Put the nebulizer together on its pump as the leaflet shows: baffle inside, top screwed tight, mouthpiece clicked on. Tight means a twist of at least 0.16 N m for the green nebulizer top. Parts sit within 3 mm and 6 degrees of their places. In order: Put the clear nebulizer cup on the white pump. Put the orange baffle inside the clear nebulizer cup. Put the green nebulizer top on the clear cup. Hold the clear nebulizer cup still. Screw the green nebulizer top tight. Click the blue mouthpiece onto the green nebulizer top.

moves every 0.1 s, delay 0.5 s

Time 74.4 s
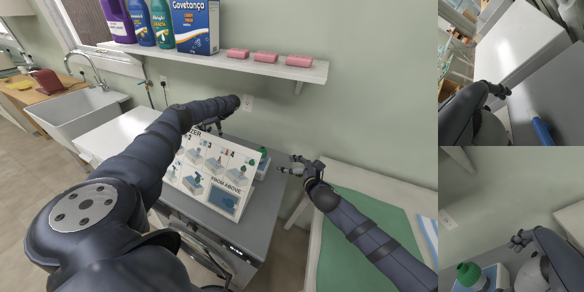C541 R569621361445545570579500562069t515505624i524588625m506588625r490540566l479539560e603594236 L488628420494599486593500463096t515512623i524394624m506394626r490460566l479460559e468563353 E542542

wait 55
L498500499 B500500499
R501500499 L497500499 B500500497
R503500498 L496499500500499500500 B500500494
R505500497500501500500 L496499500 B500500492
R506500496 L494500499500499500500 B500500490
R505500496500501500500 L490500499500499500500 B500500488
R504499497500501500500 L487500499500498500500 B500500486
R503499498500501500500 L484499500500497500500 B500500485
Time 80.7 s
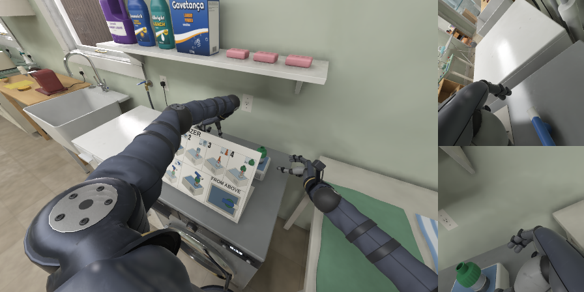C541 R569621360445545570579500562069t515505624i524588625m506588625r490540566l479539560e603594236 L488628419494599486593500463096t515512623i524394624m506394626r490460566l479460559e467563353 E542542

R503500498500501500500 L482500499500497500500 B500500483
R504500497500501500500 L480500499500497500500 B500500481
R504500497 L478499498500497500500 B500500480
R504500498 L475499498500497500500 B500500479
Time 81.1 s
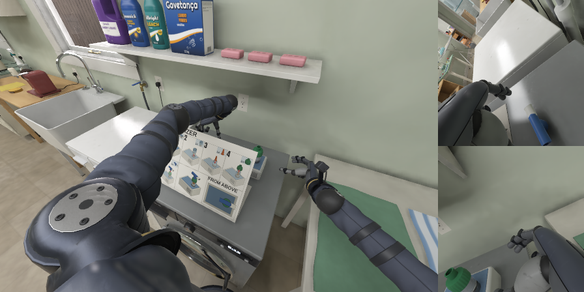C541 R571621359446545571579500561069t515505624i524588625m506588625r490540566l479539560e603595234 L485628419494599486594500465096t515512623i524394624m506394626r490460566l479460559e464563353 E542542

R502500498500501500500 L473500497500496500500 B500500478
R502499498 L471500497500496500500e478495498 B500500477
R502499499 L470500496500496500500 B500500477
R502500499 L469499495500495500500 B500500476
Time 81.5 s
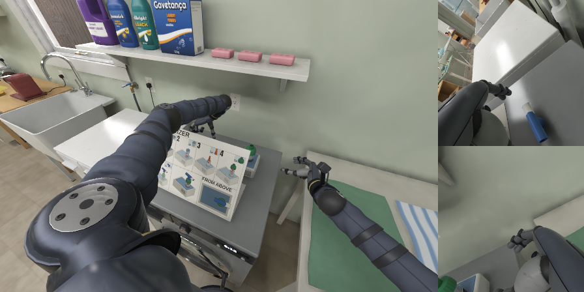C541 R573621358447545572580500560069t515505624i524588625m506588625r490540566l479539560e604595233 L477628419495599485595500469096t515512623i524394624m506394626r490460566l479460559e458563353 E542542

R501500499 L469500494499495500500 B500500476
R501500499 L469500494499495500500 B500500476
L468500493500495500500 B500500476
L467499493500495500500 B500500476
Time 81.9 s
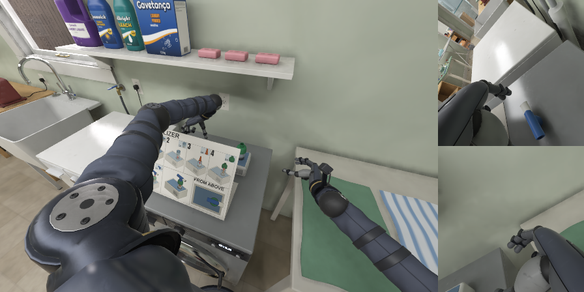C541 R574621357448545572581500559069t515505624i524588625m506588625r490540566l479539560e604595232 L466628418496599485597500474096t515512623i524394624m506394626r490460566l479460559e449562353 E542542

L468499492500496500500 B500500477
R499500500 L469500492500496500500 B500500478
R498500501 L469500492500495500500 B500500479
R498499501 L471500491500495500500 B500500480
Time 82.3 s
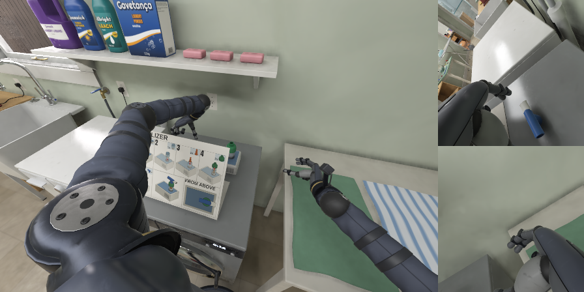C541 R575621357448545572581500559069t515505624i524588625m506588625r490540566l479539560e605595232 L452628416497599484598500481096t515512623i524394624m506394626r490460566l479460559e439561351 E542542

R498499501 L472500491500496500500 B500500481
R497499502500499500500 L474500491500496500500 B500500483
R497500502 L476499491500496500500 B500500485
R496500502e500498503 L477499492500497500500 B500500486
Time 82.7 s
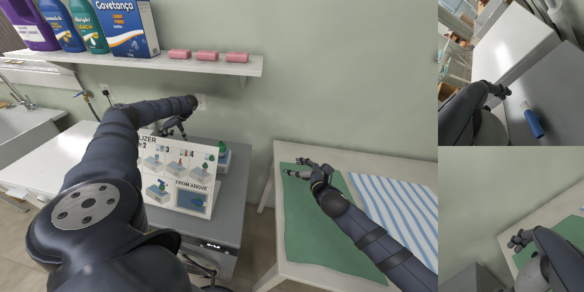C541 R575621357448545572581500559069t515505624i524588625m506588625r490540566l479539560e605595232 L438628413498599485599500488096t515512623i524394624m506394626r490460566l479460559e429560348 E542542

R496500502500499500500e500498503 L479500493500497500500 B500500488
R496500502e499498503 L482500493500497500500 B500500490
R496501502 L485500493500498500500 B500500492
R496500502500499500500 L487500494499498500500 B500500494
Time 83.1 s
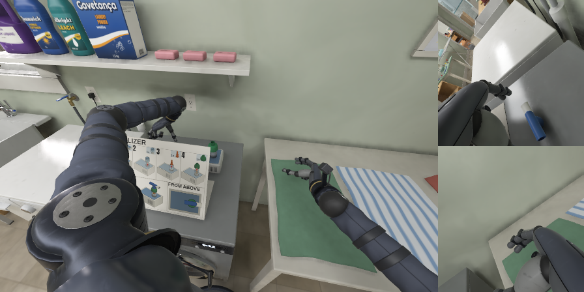C541 R574621358447545572581500559069t515505624i524588625m506588625r490540566l479539560e604595233 L426628409499599485600500495096t515512623i524394624m506394626r490460566l479460559e421559344 E542542

R495500503 L489500496
R495500503500499500500 L492499497500499500500
R495500503500499500500 L494500497501499500500
L495500498
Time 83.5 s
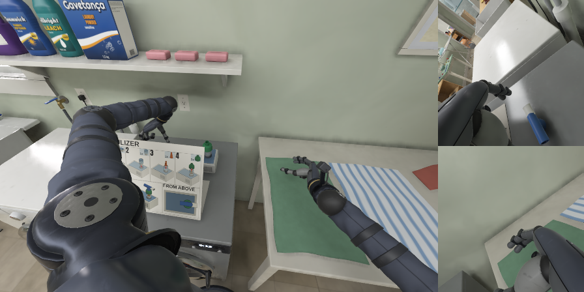C541 R572621359446545571580500560069t515505624i524588625m506588625r490540566l479539560e604594234 L418628406500599485600500499096t515512623i524394624m506394626r490460566l479460559e415558341 E542542

R498499501 L497500499500499500500
L499499499
R500500500
hold
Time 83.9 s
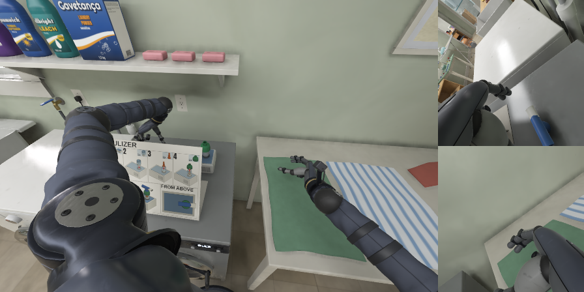C541 R570621360445545570579500561069t515505624i524588625m506588625r490540566l479539560e603595235 L413628404500599484600500501096t515512623i524394624m506394626r490460566l479460559e412557339 E542542

hold
hold
hold
hold
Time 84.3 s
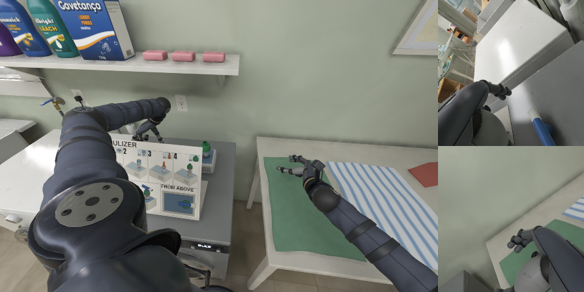C541 R569621361445545570579500562069t515505624i524588625m506588625r490540566l479539560e602595236 L411628403500599485600500503096t515512623i524394624m506394626r490460566l479460559e411557338 E542542

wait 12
L500508499
L501517499
L502525500
L502529500500499500500
L501528499
L501525499
L501520500
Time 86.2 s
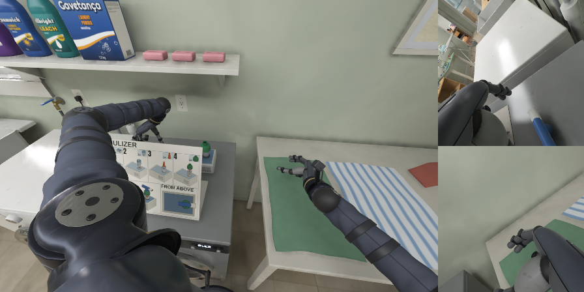C541 R569621361445545570579500562069t515505624i524588625m506588625r490540566l479539560e602595236 L411629403500599485600500503096t515512623i524394624m506394626r490460566l479460559e412557338 E542542

L500516500
L500514500
L500512499
hold
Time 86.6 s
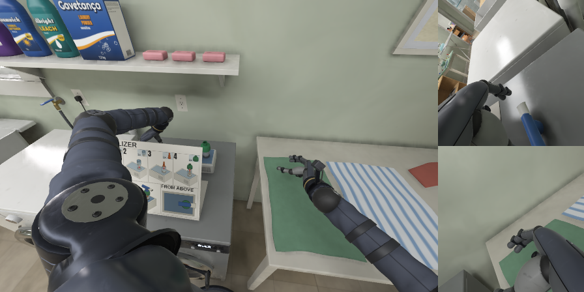C541 R569621361445545570579500562069t515505624i524588625m506588625r490540566l479539560e602595236 L412641403501599484600500504096t515512623i524394624m506394626r490460566l479460559e415561340 E542542

L500502500
L500500500
hold
hold
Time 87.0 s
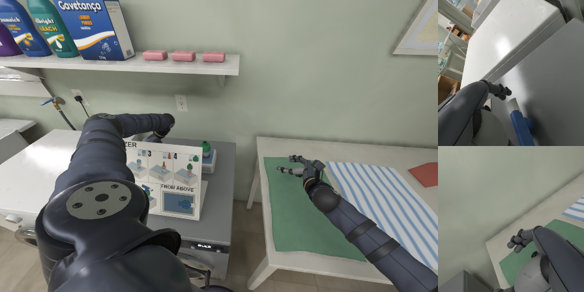C541 R569621361445545570579500562069t515505624i524588625m506588625r490540566l479539560e602595236 L412649403501599484600500504096t515512623i524394624m506394626r490460566l479460559e418564342 E542542

hold
hold
hold
hold
hold
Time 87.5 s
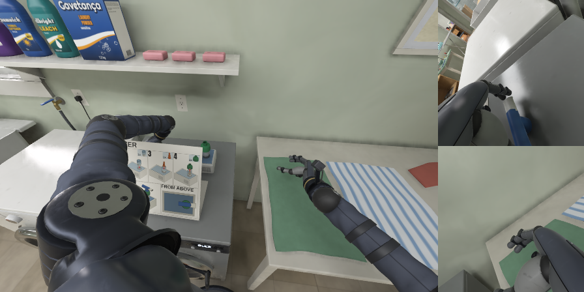C541 R569621361445545570579500562069t515505624i524588625m506588625r490540566l479539560e602595236 L412651403501599484600500504096t515512623i524394624m506394626r490460566l479460559e419565342 E542542

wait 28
Lt500489502i500508501m500505500
hold
Li500507501
Lt500499500i500501500m500504500
Lm500504500
Li500501500m500504500
Lm500505500
Lt500491501i500504501m500502500
Lt500482502i500508502m500506500r500500497l500500498
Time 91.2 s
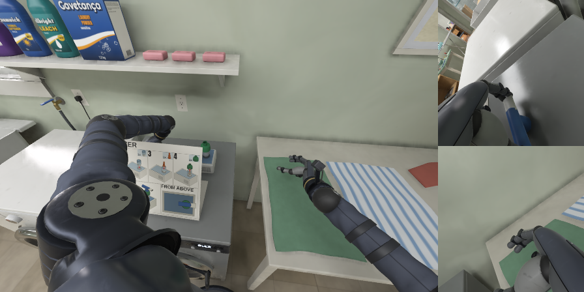C541 R569621361445545570579500562069t515505624i524588625m506588625r490540566l479539560e602595236 L412651403501599484600500504089t515504624i524400625m506398626r490460566l479460559e419565342 E542542

Lt500474501i499512502m500510500
Lr500500497l501500497
L501499500i499513501m500512500r500500497
Ll501499498
Lr500500497l500500498
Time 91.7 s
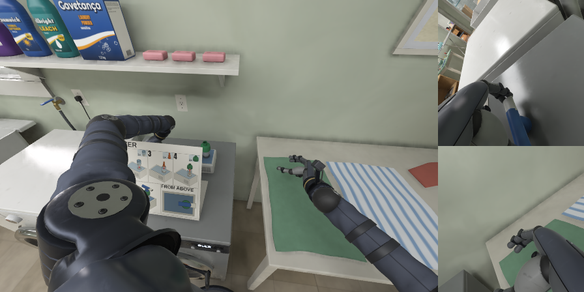C541 R569621361445545570579500562069t515505624i524588625m506588625r490540566l479539560e602595236 L412651403501599484600500504087t516504624i524402625m506402625r490460566l479460559e419565342 E542542

hold
Lr500499497l500500498
hold
hold
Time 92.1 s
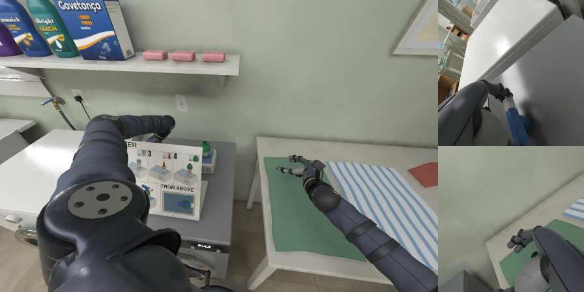C541 R569621361445545570579500562069t515505624i524588625m506588625r490540566l479539560e602595236 L412650403501599484600500504085t515502625i524402625m506402625r490460562l479460556e419565342 E542542

Lt501477501r500499498l500499498
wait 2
L500491500500501500500r500499499l500499499
L501480500500503500500
L503468500500508500500
L508462500500514500500
L517464502500524500500
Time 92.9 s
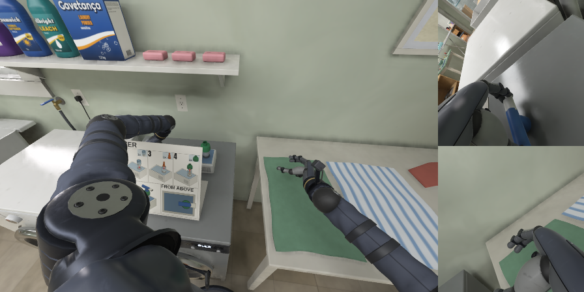C541 R569621361445545570579500562069t515505624i524588625m506588625r490540566l479539560e602595236 L412650403501599484600500504085t515502625i524402625m506402625r490458557l478459552e419565342 E542542

L525470504500534500500
L529477505500538500500
L530481505500538500500
L531483504500538500500
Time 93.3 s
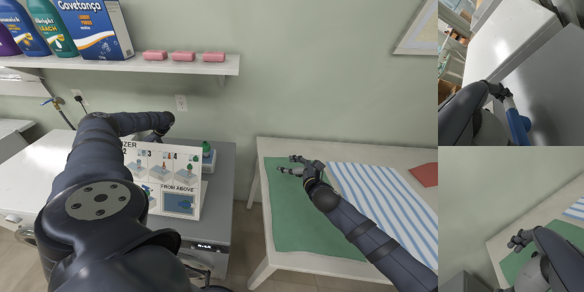C541 R569621361445545570579500562069t515505624i524588625m506588625r490540566l479539560e602595236 L413643403500599484600500498085t515502625i524402625m506402625r490457556l478458551e415561340 E542542

L530483504500539499500
L530483504500539499500
L529483504500538500500
L529483502500538500500
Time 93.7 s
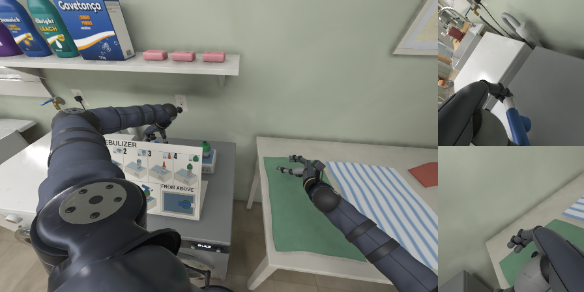C541 R569621361445545570579500562069t515505624i524588625m506588625r490540566l479539560e602595236 L422629405493599486589500454085t515502625i524402625m506402625r490457556l478458551e407556335 E542542

L529484500500538499500
L528485496500539499500
L527487493500539499500e490499489
L526488490500538499500e492500491
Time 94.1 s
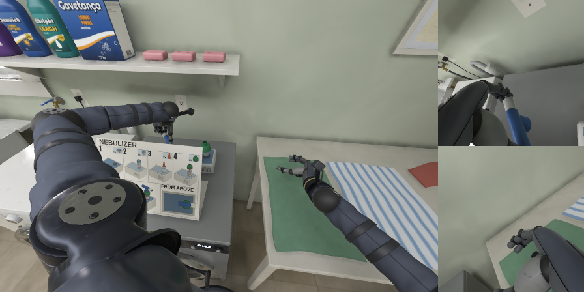C541 R569621361445545570579500562069t515505624i524588625m506588625r490540566l479539560e602595236 L435622407486599492550500413085t515502625i524402625m506402625r490457556l478458551e402553330 E542542

L526489487500538499500e493499493
L526489486500538499500e495498494
L526490485499539500500e499500498
L525490484499539500500e501502503
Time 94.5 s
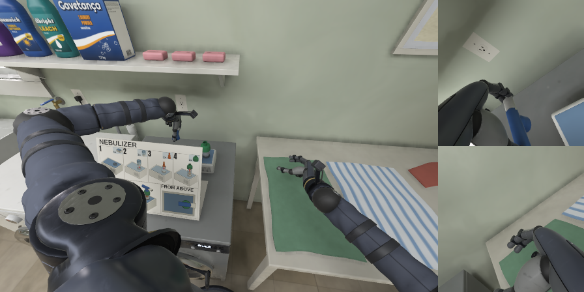C541 R569621361445545570579500562069t515505624i524588625m506588625r490540566l479539560e602595236 L447615407484599501494500400085t515502625i524402625m506402625r490457556l478458551e398551326 E542542

L526490485499539499500t502477501
L527490486499538499500
L527491486499537499500
L527495488499534499500
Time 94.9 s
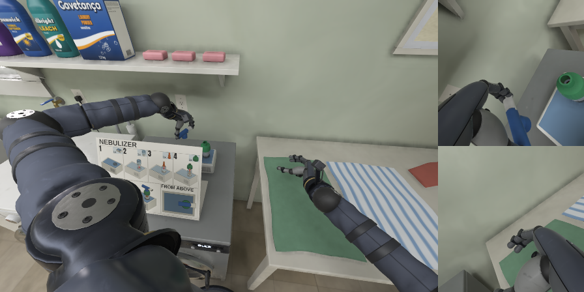C541 R569621361445545570579500562069t515505624i524588625m506588625r490540566l479539560e602595236 L459610403487599510441500419085t515502625i524402625m506402625r490457556l478458551e395551322 E542542

L526498491499528500500
L522501494500520500500
L517503497500513500500
L509503498
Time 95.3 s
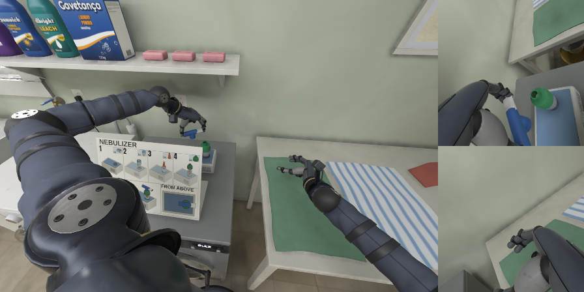C541 R569621361445545570579500562069t515505624i524588625m506588625r490540566l479539560e602595236 L470606396494599515407500464085t516502625i524402625m506402625r490457556l478458551e397551325 E542542

L503501499499502500500
hold
hold
L500507500
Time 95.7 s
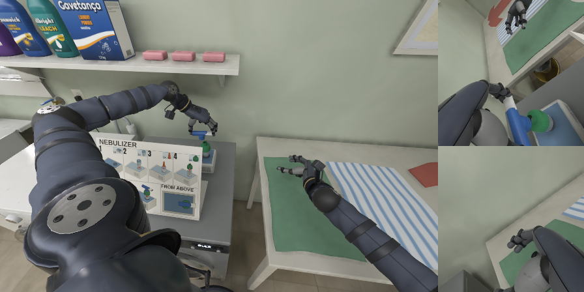C541 R569621361445545570579500562069t515505624i524588625m506588625r490540566l479539560e602595236 L481604392501599516400500505085t516502625i524402625m506402625r490457556l478458551e403553332 E542542

L499514500
L499515500
L500512500
L500506500
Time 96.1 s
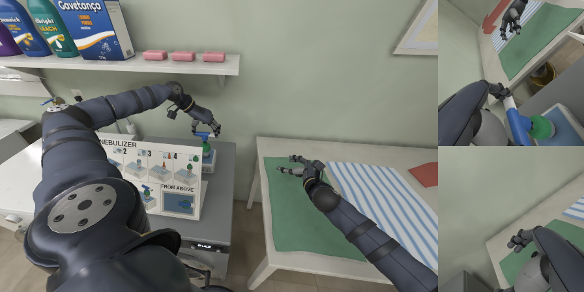C541 R569621361445545570579500562069t515505624i524588625m506588625r490540566l479539560e602595236 L484605392502599515401500511085t516502625i524402625m506402625r490457556l478458551e406553334 E542542

Lt500477501
hold
L500501500
hold
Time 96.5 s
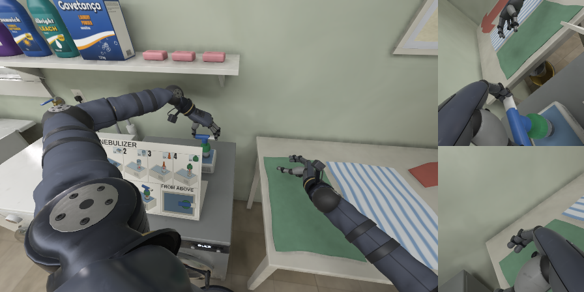C541 R569621361445545570579500562069t515505624i524588625m506588625r490540566l479539560e602595236 L483610392501599515401500511085t516502625i524402625m506402625r490457556l478458551e406553334 E542542

hold
L500505500500501500500t501467499i499518502m500517500
L500509500t501463498i499520502m500519499
L500511500t502461497i499521501
L500512501m500519499
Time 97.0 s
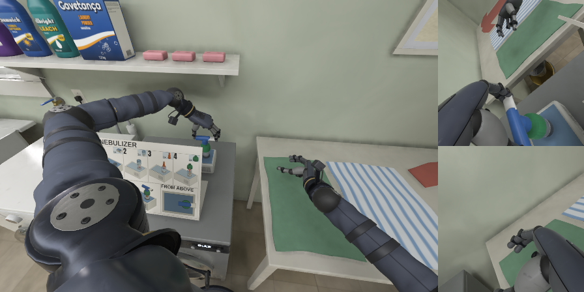C541 R569621361445545570579500562069t515505624i524588625m506588625r490540566l479539560e602595236 L483611392502599515401500511085t516502625i524402625m506402625r490457556l478458551e406554334 E542542

L499514501
L499516501
L499514501
hold
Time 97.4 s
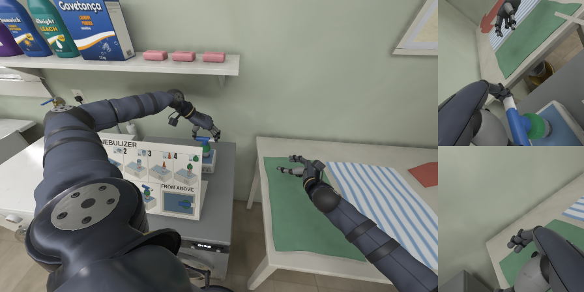C541 R569621361445545570579500562069t515505624i524588625m506588625r490540566l479539560e602595236 L484613392502599515401500512084t515502625i524403625m506402625r490457556l478458551e406554334 E542542

L499511501
hold
L499510501t503463498i499518501m500517499
L499504501t502468500i499516502m500515500
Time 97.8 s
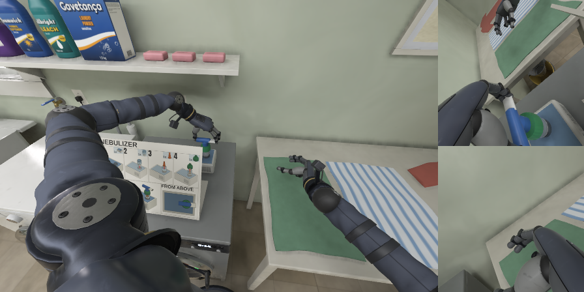C541 R569621361445545570579500562069t515505624i524588625m506588625r490540566l479539560e602595237 L484615393502599516401500512084t514502624i524403625m506403625r490457556l478458551e406554335 E542542

L499499501t502472500i499514502m500513500
L499498502t502474501i499513502m500512500
Lt502476501i499512502m500511500
Lt501478501i499512501
L500499499t500479501m500510500
Li499512501
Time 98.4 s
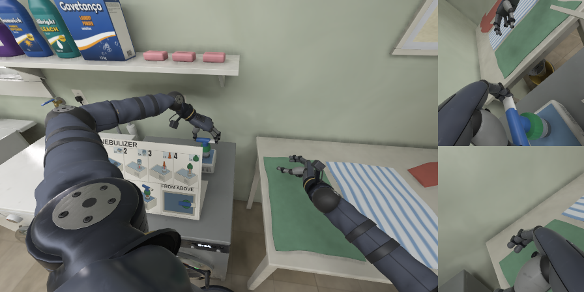C541 R569621361445545570579500562069t515505624i524588625m506588625r490540566l479539560e602595237 L484614393502599515401500512084t514502624i524403625m506403625r490457556l478458551e406554335 E542542

Lt500479501i500511502
Lt500490501i500505501m500505500
L500500499t501500500i499500500m500501500
L500501499t500502500i500499500m500499500
